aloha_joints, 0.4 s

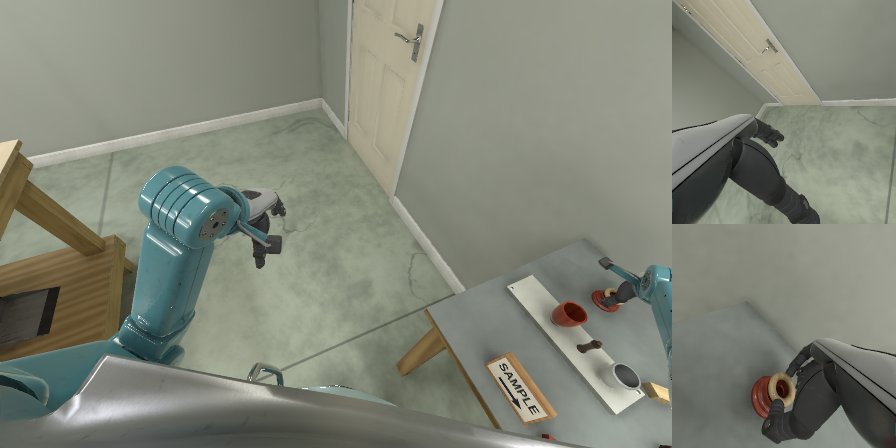R joints 36 35 1 30 7 -39 37, 474 -644 28, 0 0 -100, 55 -83 0, 23, tips 17 21 106, 17 72 107, 6 45 64. L joints 15 15 -19 143 5 -115 26, 368 180 268, 0 0 -100, -100 0 0, 96, tips 15 12 123, 21 -106 124, 4 -106 125. Torso joints 426. Base. Camera 107 12 675, 60 10 -80, 16 -99 0
[0.269, 0.256, -0.336, 2.500, 0.089, -2.010, 0.450, 1.00, 0.015, 0.012, 0.123, 0.021, -0.106, 0.124, 0.004, -0.106, 0.125, 0.625, 0.616, 0.024, 0.522, 0.126, -0.687, 0.651, 0.24, 0.017, 0.021, 0.106, 0.017, 0.072, 0.107, 0.006, 0.045, 0.064, 0.426, 0.000, 0.000, 0.000]

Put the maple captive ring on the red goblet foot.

[0.269, 0.256, -0.336, 2.500, 0.089, -2.010, 0.450, 1.00, 0.015, 0.012, 0.123, 0.021, -0.106, 0.124, 0.004, -0.106, 0.125, 0.622, 0.618, 0.026, 0.524, 0.129, -0.687, 0.649, 0.08, 0.016, 0.024, 0.106, 0.018, 0.069, 0.106, 0.006, 0.045, 0.064, 0.426, 0.000, 0.000, 0.000]
